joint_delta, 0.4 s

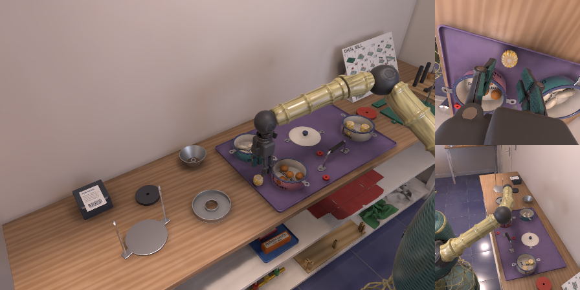R joints 121 10 66 85 -57 -77 -12, 753 135 94, 0 0 -100, 97 -24 0, 55. Torso joints 497. Base. Camera 134 975 1087, 55 -53 -65, -71 -71 -3

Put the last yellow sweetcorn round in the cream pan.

R479499486514481528510500 T501 B500500500
